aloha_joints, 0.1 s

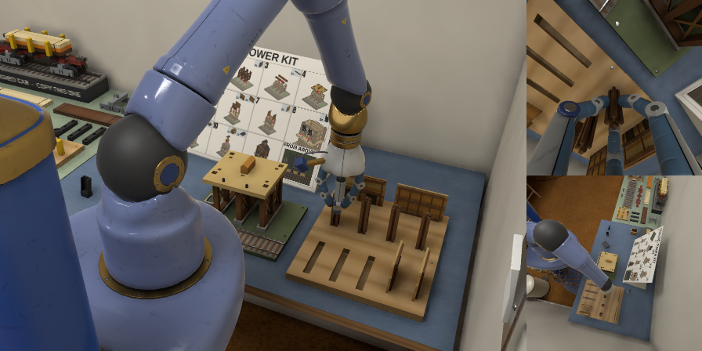R joints 19 46 -1 107 3 28 -37, 484 -150 56, 0 1 -100, 97 25 1, 15, tips 0 -16 146, 14 7 147, -13 7 147. Torso joints 573. Base. Camera -407 -372 733, 76 33 -56, 41 -91 1
[0.324, 0.796, -0.025, 1.862, 0.057, 0.482, -0.649, 0.11, 0.000, -0.016, 0.146, 0.014, 0.007, 0.147, -0.013, 0.007, 0.147, 0.573, 0.000, 0.000, 0.000]

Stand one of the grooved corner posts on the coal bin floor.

[0.325, 0.780, -0.026, 1.870, 0.056, 0.491, -0.649, 0.00, 0.000, -0.009, 0.143, 0.004, 0.003, 0.142, -0.002, 0.002, 0.141, 0.573, 0.000, 0.000, 0.000]
